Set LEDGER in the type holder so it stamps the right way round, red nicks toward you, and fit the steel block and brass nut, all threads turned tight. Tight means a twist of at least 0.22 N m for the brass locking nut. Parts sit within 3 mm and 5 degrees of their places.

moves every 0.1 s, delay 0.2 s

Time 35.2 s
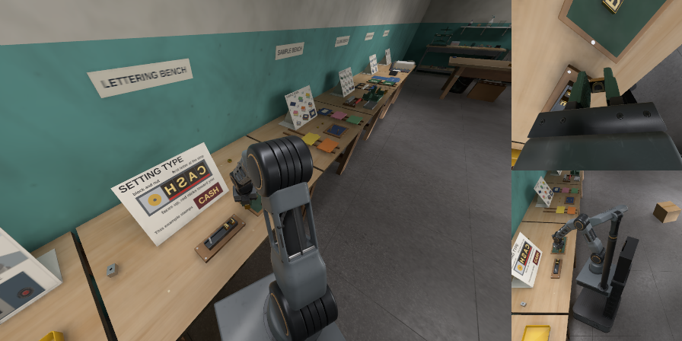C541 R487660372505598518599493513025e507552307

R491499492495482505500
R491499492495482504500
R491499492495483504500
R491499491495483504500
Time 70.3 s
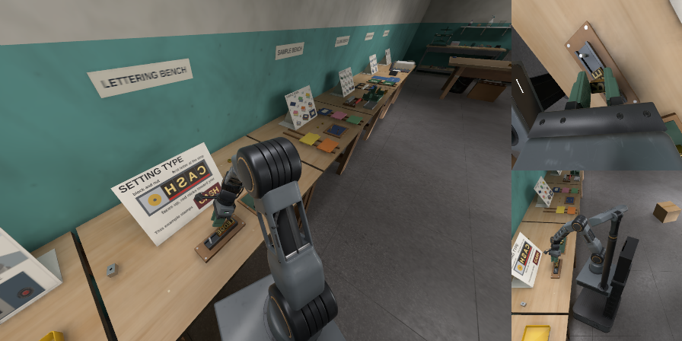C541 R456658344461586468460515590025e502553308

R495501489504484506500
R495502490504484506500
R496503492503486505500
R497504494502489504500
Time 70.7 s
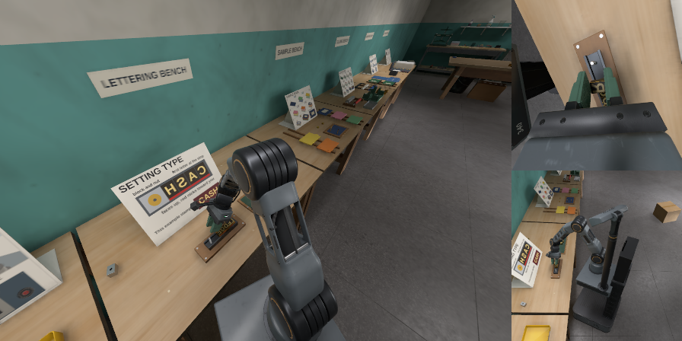C541 R453659338462585463437506577025e500554308

R498508495
R499512496
R499508498500500500500
hold
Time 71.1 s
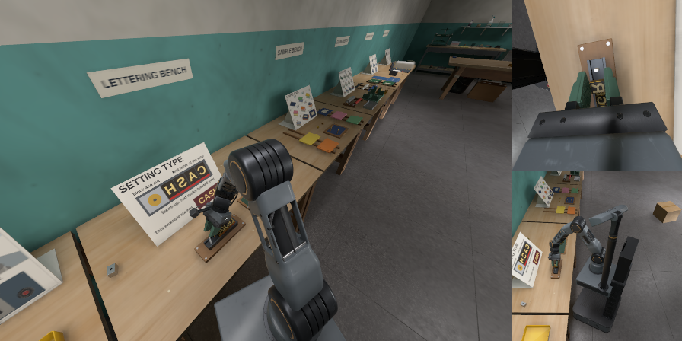C541 R452660335463584460425499566025e499555309

hold
R501505501
R502511502
R502512502
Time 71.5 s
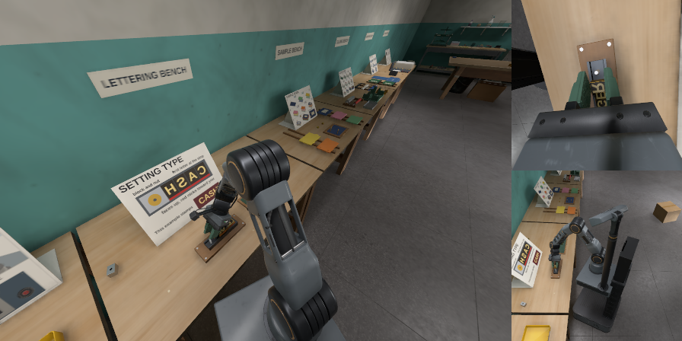C541 R451663335463584460425499566025e498556310

R501511501500499500500
R500509500
R500508501
R501505502
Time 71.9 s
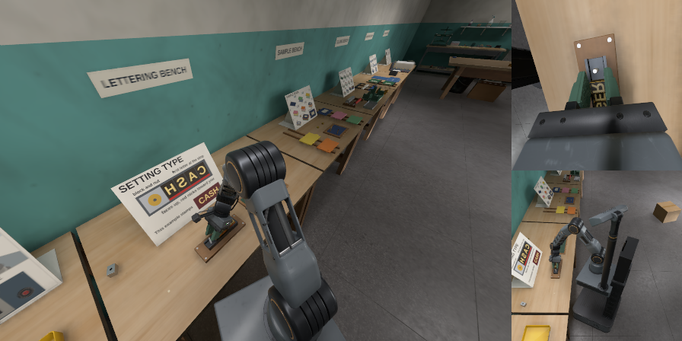C541 R452668335464584459425499566025e496558313

R502502503
hold
R501500502
hold
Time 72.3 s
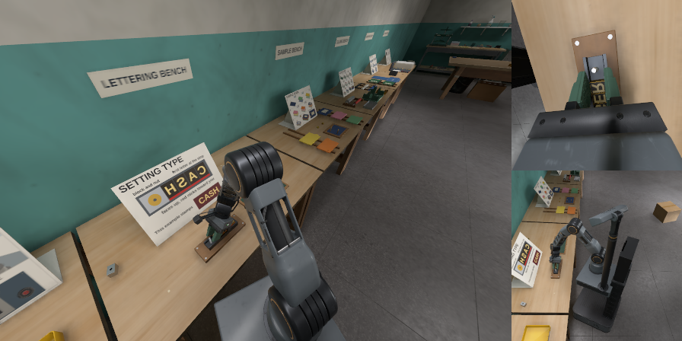C541 R452671336464584459425499566025e496560314

hold
R501500502500500500510
R501500501501500500508
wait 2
R500500501
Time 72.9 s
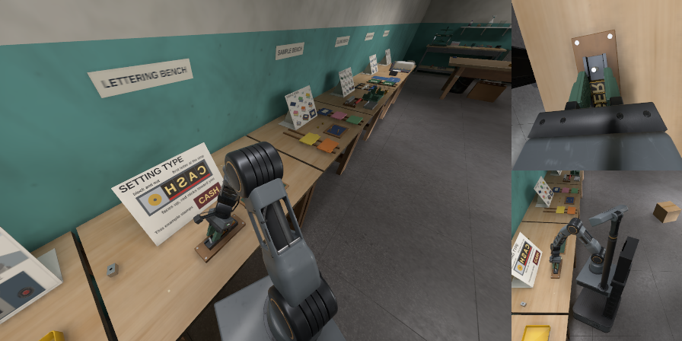C541 R452671336463584460425499566028e496560314

hold
hold
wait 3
R500491500
R499482499499501500510
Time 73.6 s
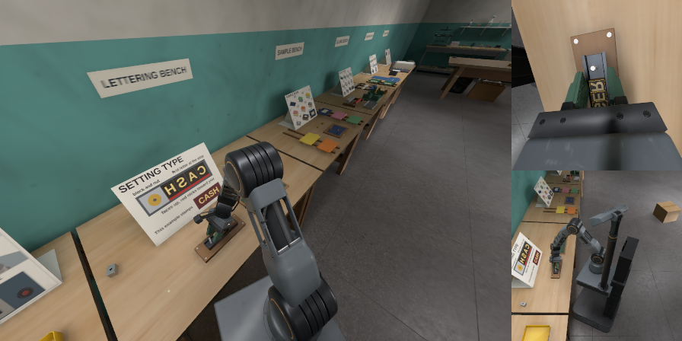C541 R453671336464584460425499566033e496560314

R494481498499503498500
R488482498498506495500
R482487497497511493500
R478492496496514492500
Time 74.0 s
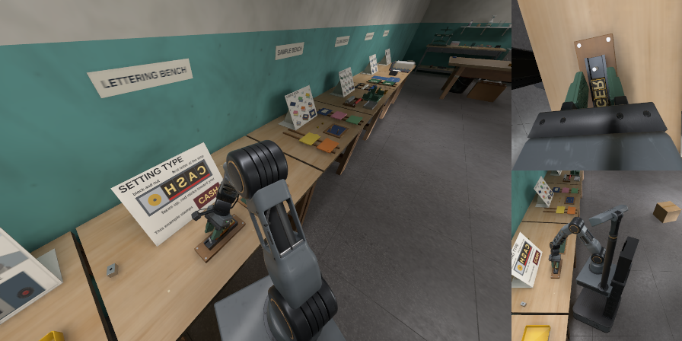C541 R452666336463584460426500567033e497557311

R476495496496515491500
R475496496496515490500
R475495495496515490500
R475496494497516491500
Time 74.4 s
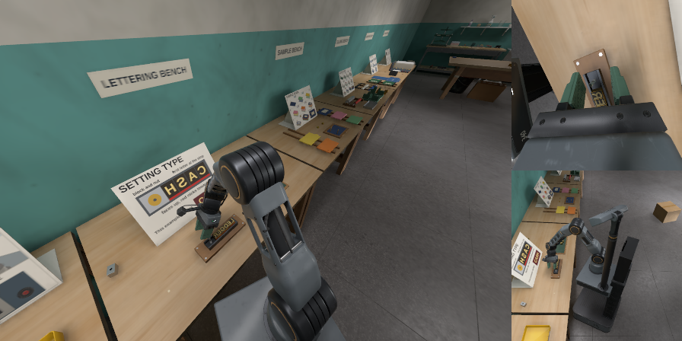C541 R444661334466586462439511578043e494556307

R474497494498516491500
R473497494500516491500
R472497494502516492500
R472497493504516492500
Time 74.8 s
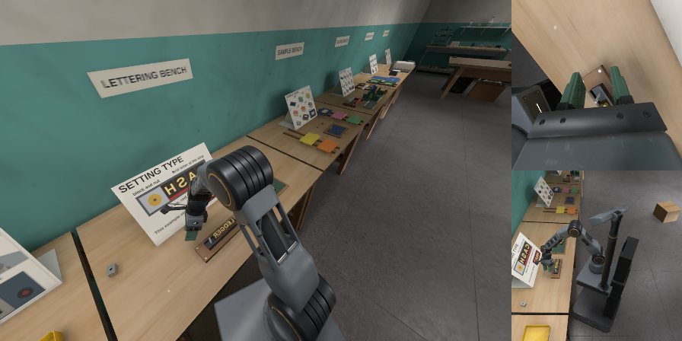C541 R432659332470589465462523590043e489557305

R473498493505515492500
R472499493505516492500
R471500492504516492500
R471500491505516493500
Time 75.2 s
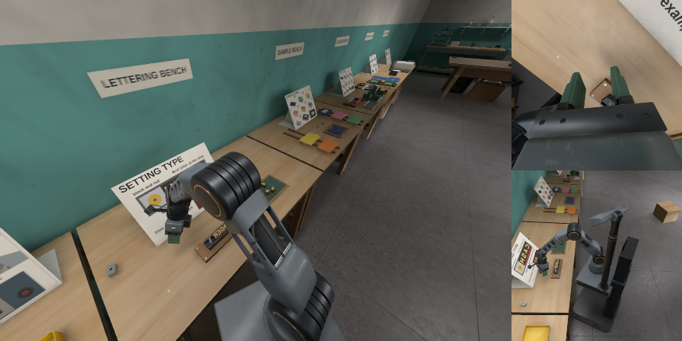C541 R418657329476594477490522597043e483558300

R471501491506516496500
R471501491508516499500
R471501491509517500500
R470501490510517501500
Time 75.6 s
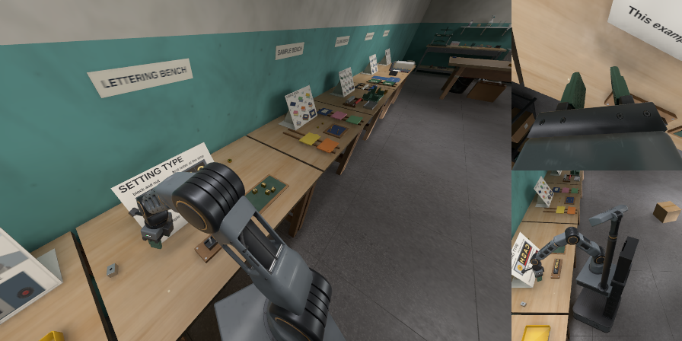C541 R405658325481598489516514598043e476561296

R471502489510516501500
R471502489509516502500
R472503489508516503500
R472504489507516504500
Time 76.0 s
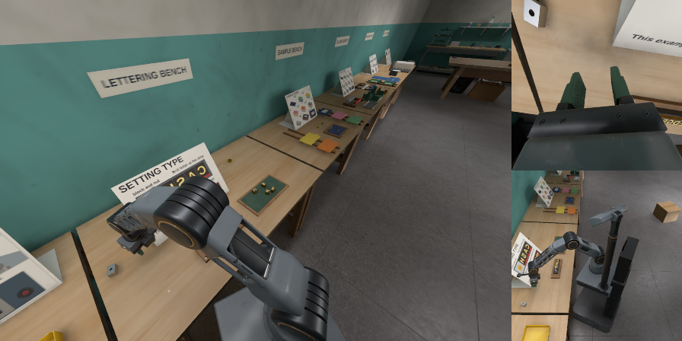C541 R392658321481598509540500592043e469565291

R473504488506516506500
R474504488506516508500
R474504488506515509500
R474505488506515509500
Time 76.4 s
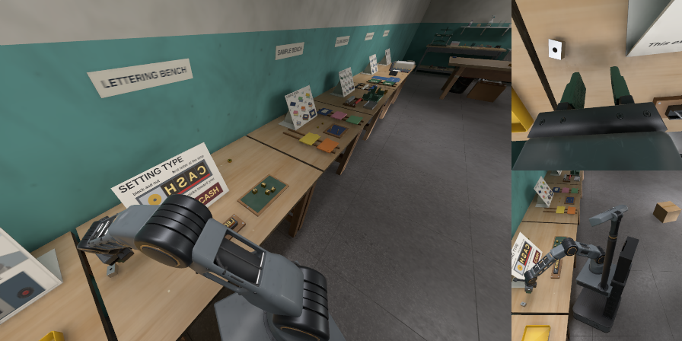C541 R380660316479595524562494578043e462571286

R476505488506515509500
R478506489505515509500
R482508491504512507500
R487511494503508504500
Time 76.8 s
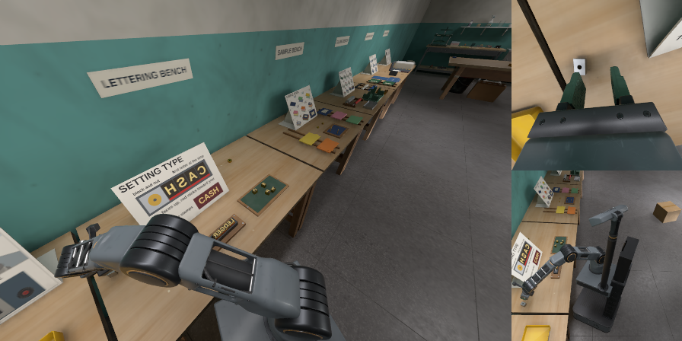C541 R370662311475590536577496564043e456579280

R493513496502504502500
R497514498
R499509500
hold
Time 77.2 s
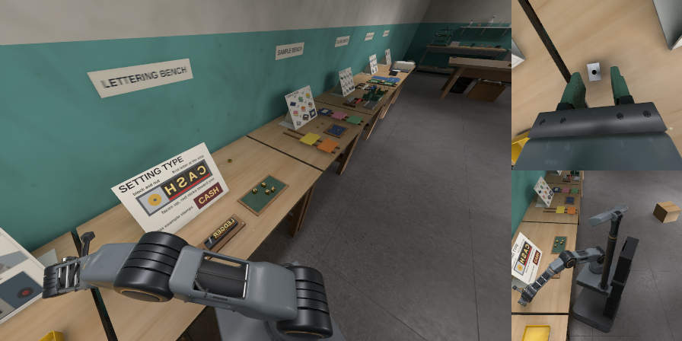C541 R362666307474585546586500550043e451587277

hold
hold
R496505504500500500496
R491510507500501500500
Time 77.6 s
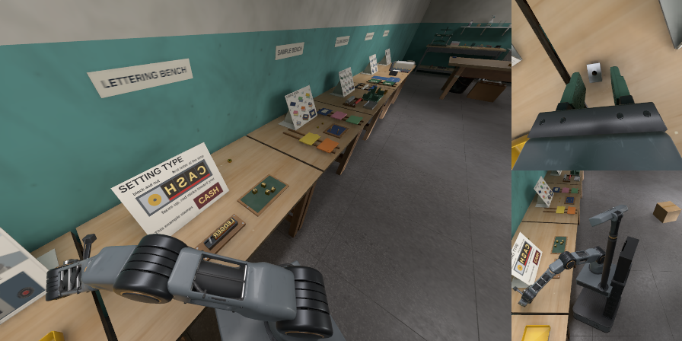C541 R362669307473585546586500550043e450588277

R491514508
R494515506
R497514503
R499513501
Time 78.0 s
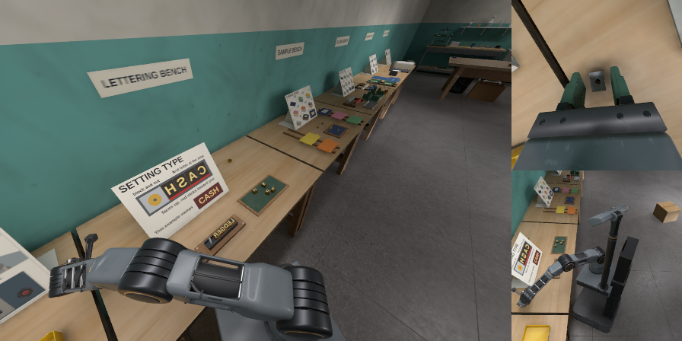C541 R359673310474585546587499549043e448594278

R500507500
hold
hold
R500499499499501500474
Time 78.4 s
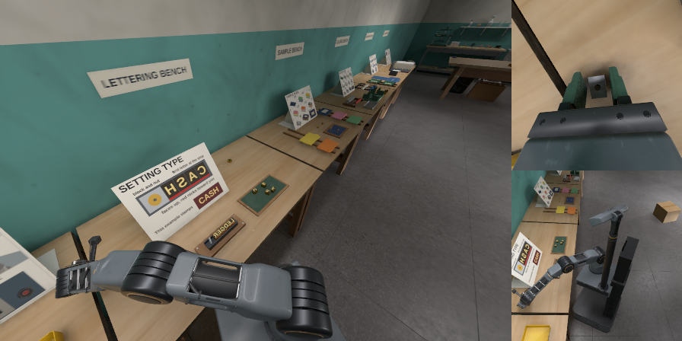C541 R358678311474585546587500550039e447599279

hold
R500500500500500500500
hold
hold
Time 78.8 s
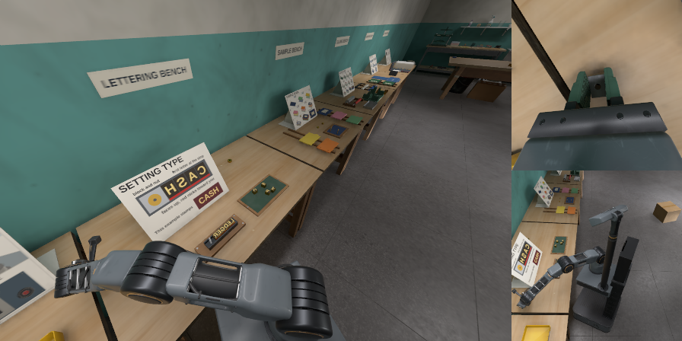C541 R358678310474585546587500549025e447599279

hold
R500492501
R501482501
R506472502500502500500
R512469505500504500500
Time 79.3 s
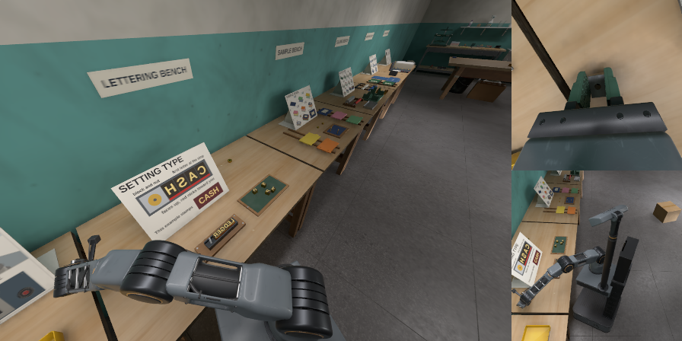C541 R358675311474585546587500549025e447598279

R525473511500510500500
R539479517500515500500
R546483520500517500500
R548484520500519500500
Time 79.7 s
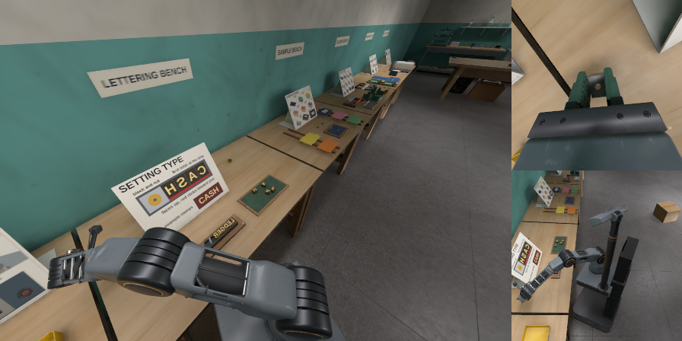C541 R364665313478585548591500542025e452586279

R548486518500519500500
R549488517500519499500
R550489516500519499500
R549491515500519500500
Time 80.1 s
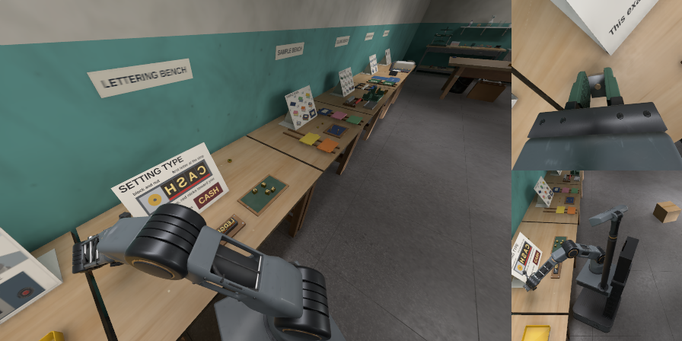C541 R385658321490585552599501516025e461572282

R549492514500519500500
R550493513500519499500
R551495511500520499500
R549497510500519500500
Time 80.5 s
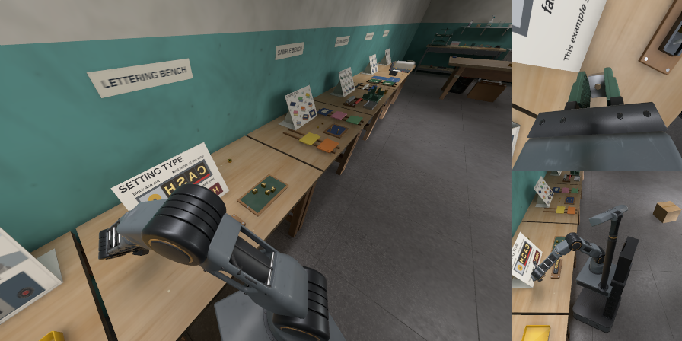C541 R407654328505585552599501488025e470562284

R549498509500519500500
R549499507500519499500
R547501506500519499500
R544504505500518500500
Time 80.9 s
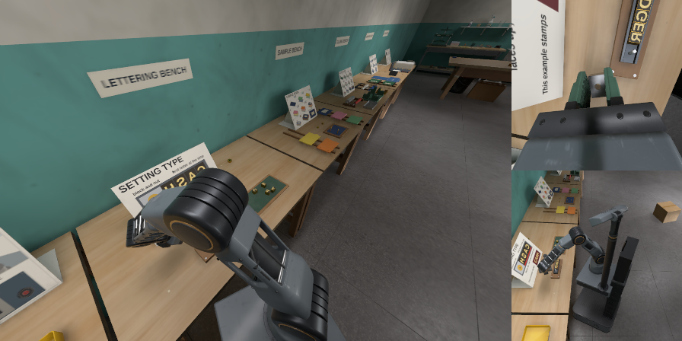C541 R432652333522585548590501457025e479555286

R535507504500514500500
R524510502500510499500
R514513501500506499500
R506514500
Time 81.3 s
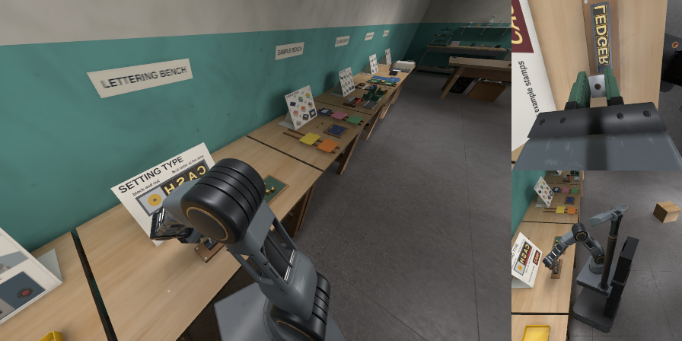C541 R449655335533585541577501437025e486552288

R502508500
hold
R500500500
hold
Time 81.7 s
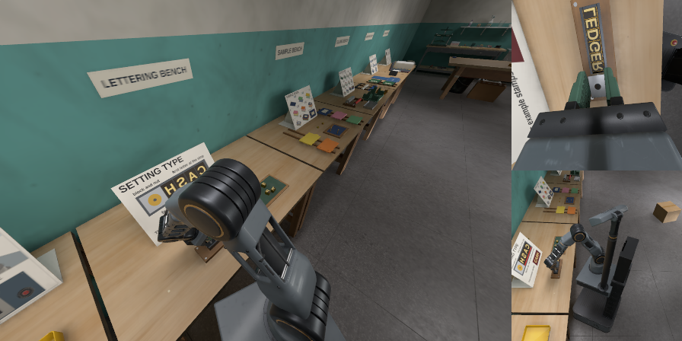C541 R452659335535585540575501434025e484553290

hold
R500503500
R500506499500500501500
R500508499
R500508500
R500510500
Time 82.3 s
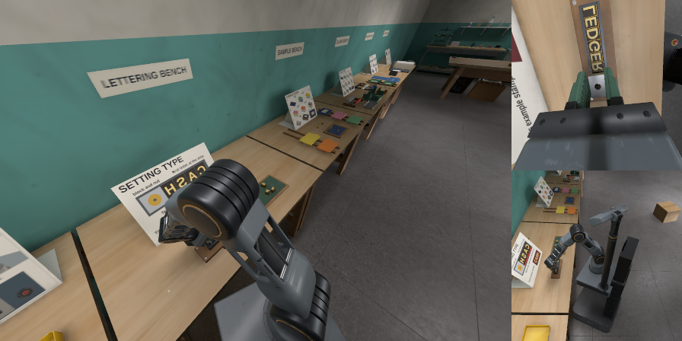C541 R452661335534585540575501434025e483554290

R500513500
R500512500
R500510500
R500508500
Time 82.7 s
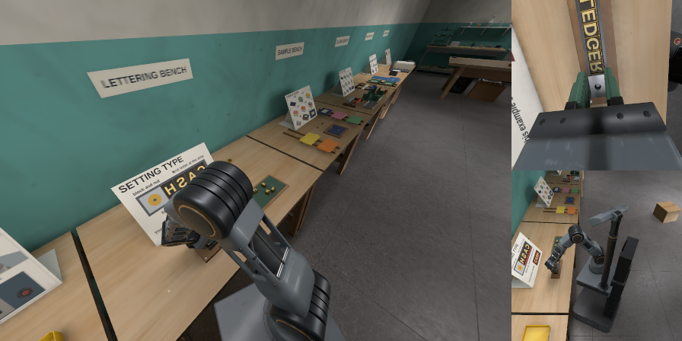C541 R452666335534585540575501434025e480556292

R500508500
hold
hold
hold
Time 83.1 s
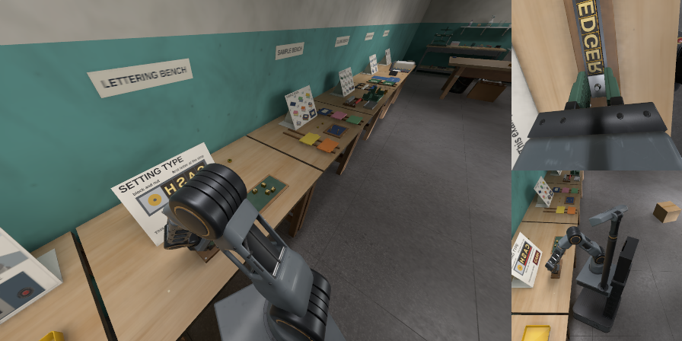C541 R452670335534585540575501434025e478559293

R500501500500500500510
R500501500500500500509
hold
hold
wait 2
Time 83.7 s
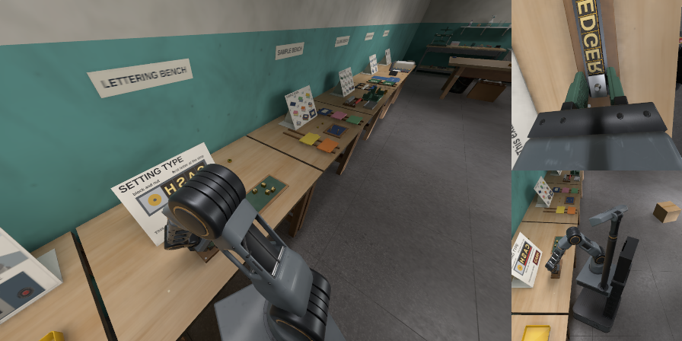C541 R451671335534585540575501434032e477559293

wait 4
R500491500
R500481500
R501471500
R500466500
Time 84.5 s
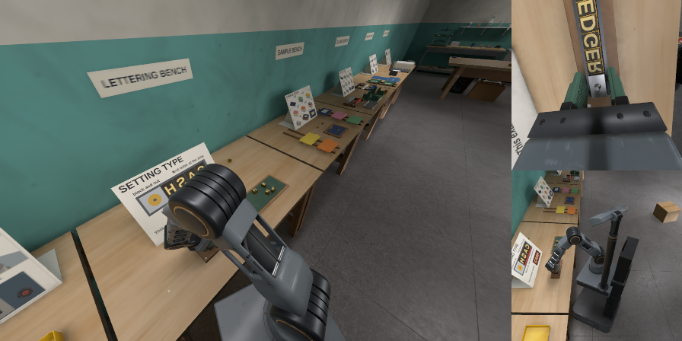C541 R452670335534585540575501434034e478558293

R500464501
R500466501
R500474500
R500482500
